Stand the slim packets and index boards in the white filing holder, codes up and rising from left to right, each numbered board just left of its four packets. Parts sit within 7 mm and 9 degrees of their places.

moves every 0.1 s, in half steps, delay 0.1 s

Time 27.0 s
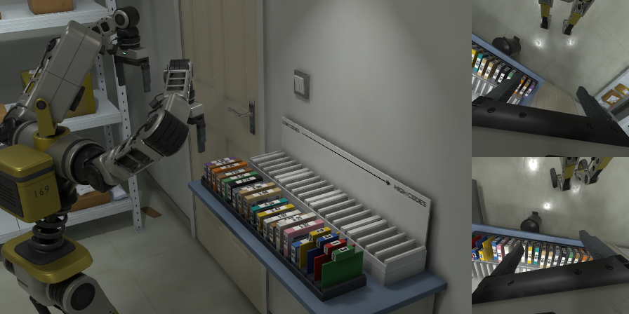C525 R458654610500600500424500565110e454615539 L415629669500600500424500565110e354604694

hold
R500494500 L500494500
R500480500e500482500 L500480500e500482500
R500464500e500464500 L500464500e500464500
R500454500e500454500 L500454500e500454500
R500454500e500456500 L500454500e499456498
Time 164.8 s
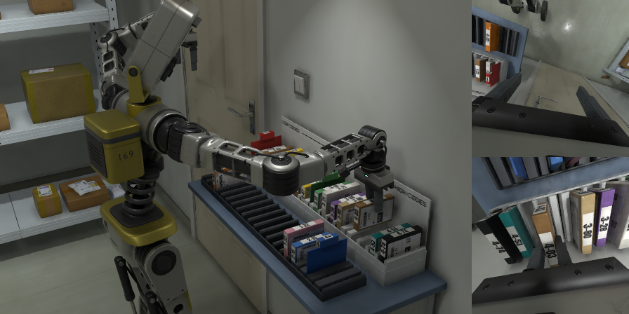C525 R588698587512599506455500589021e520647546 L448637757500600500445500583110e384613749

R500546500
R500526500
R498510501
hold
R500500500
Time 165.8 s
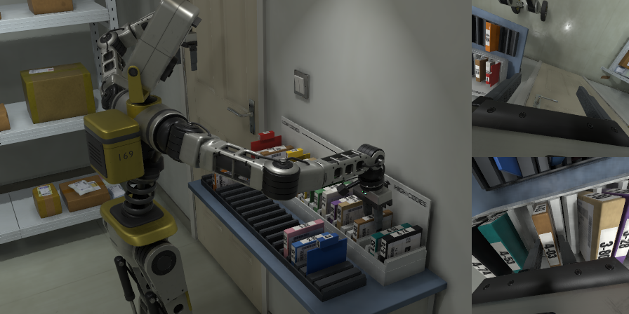C525 R588709587513599506455500589025e520650546 L448637757500600500445500583110e384613749

R500458500
R500430500
R496410501
R490402501
R481408499e498474492
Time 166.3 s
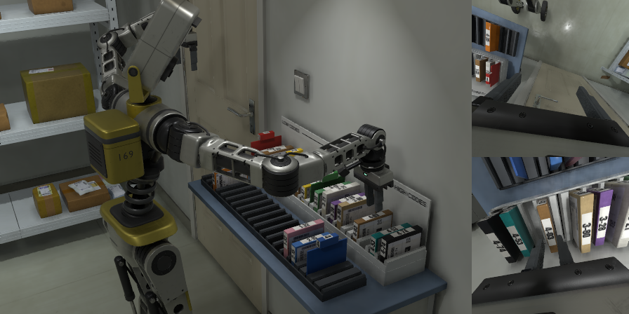C525 R587689587513599506455500589025e519646545 L448637757500600500445500583110e384613749

R467436499
R452468498501500502504
R435504499
R418528497
R408540498500500500500
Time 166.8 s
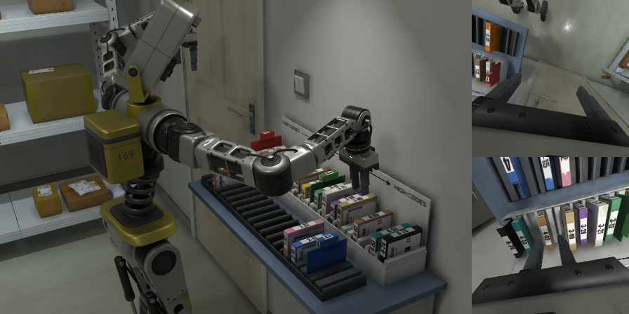C525 R575682586513599506455500589029e515643539 L448637757500600500445500583110e384613749

R404542497
R402542499
R404544499
R408548498
R418550497
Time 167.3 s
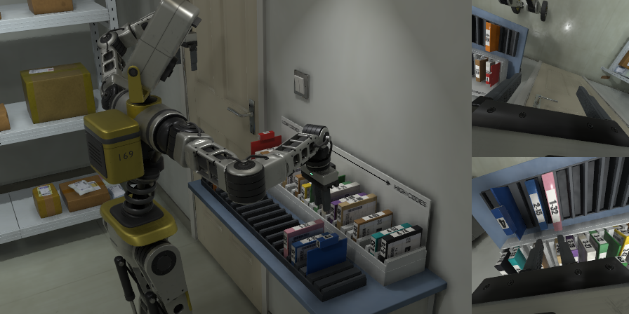C525 R549694585513599506455500589029e498640526 L448637757500600500445500583110e384613749

R448546498
R477538500
R494524502
R498508501
hold
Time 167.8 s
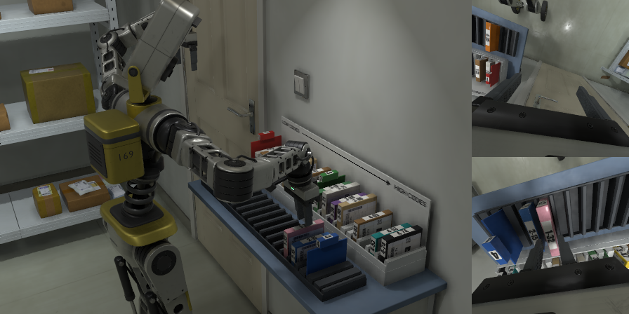C525 R539703585513599507455500589029e492638523 L448637757500600500445500583110e384613749

hold
R502520501
R502542501
R500552500
R500546500
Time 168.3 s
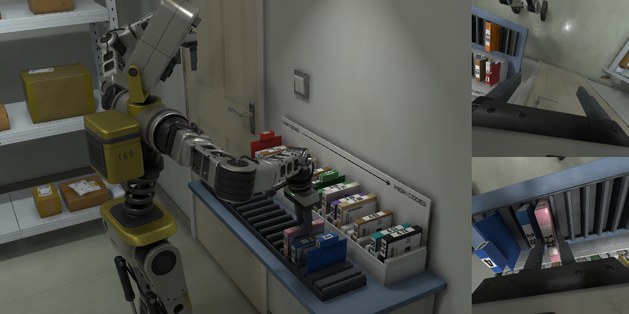C525 R539710585512599507455500589029e493638523 L448637757500600500445500583110e384613749

R500530500
R500512500
hold
R500500500
R500500500500500500471
hold
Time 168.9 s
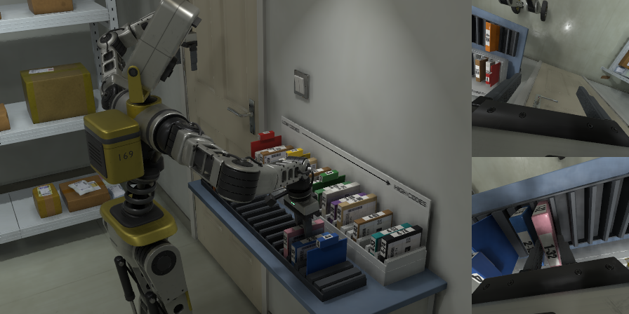C525 R539714585512599507455500589029e494639524 L448637757500600500445500583110e384613749

hold
hold
R500492500
R500476500e492508494
R500452500e486504493
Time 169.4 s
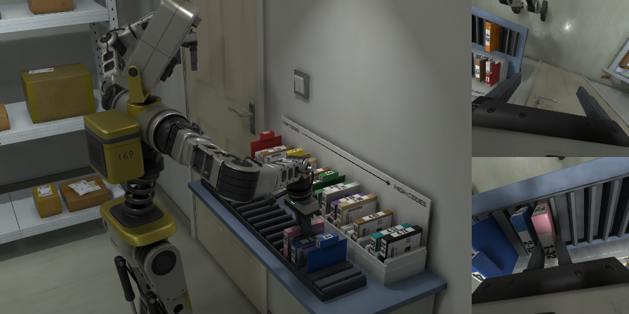C525 R539712585512599506455500589021e493639523 L448637757500600500445500583110e384613749

R500428500
R500414500
R501408502
R500408500
R500410500
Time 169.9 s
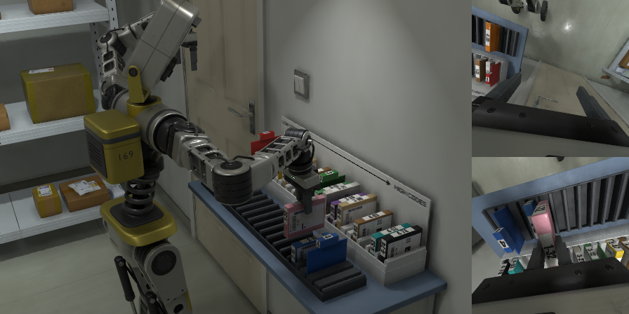C525 R539692585513599507455500589021e491639522 L448637757500600500445500583110e384613749

R500424500
R500446500
R500470500
R500488500
hold
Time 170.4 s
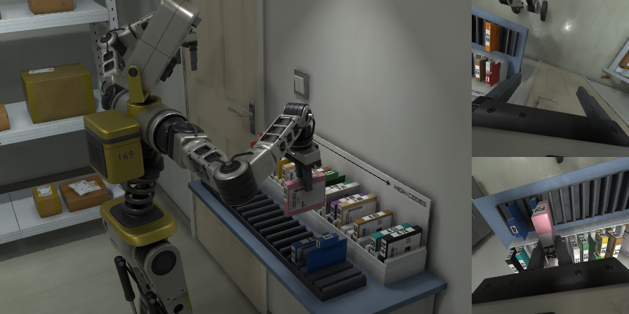C525 R539677585512599506455500589021e493639523 L448637757500600500445500583110e384613749

hold
R501498518
R500494539
R498490569
R496488592
